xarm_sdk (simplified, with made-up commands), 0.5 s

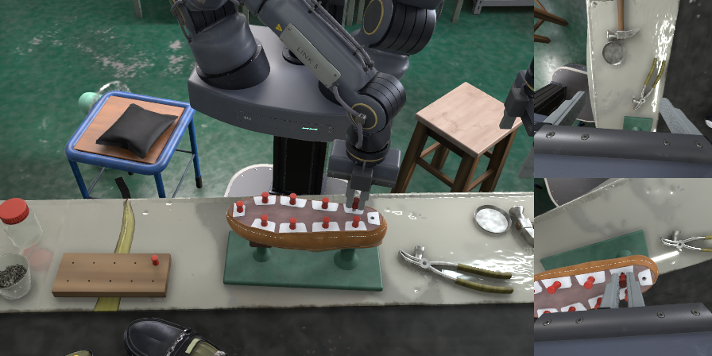R 394 179 174, 0 0 -100, 0 100 0, 10. L 276 433 256, 0 0 -100, 98 19 0, 110. Base. Camera 1009 159 886, -66 -15 -74, -23 97 0
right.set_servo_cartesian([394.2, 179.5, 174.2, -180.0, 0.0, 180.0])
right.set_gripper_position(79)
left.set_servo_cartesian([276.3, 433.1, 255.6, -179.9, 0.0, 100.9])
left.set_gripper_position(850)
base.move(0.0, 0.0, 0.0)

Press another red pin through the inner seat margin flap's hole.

right.set_servo_cartesian([393.5, 178.7, 148.1, -180.0, 0.0, 180.0])
right.set_gripper_position(0)
left.set_servo_cartesian([275.5, 432.7, 255.6, -179.9, 0.0, 100.9])
base.move(-0.1, -0.1, 0.0)
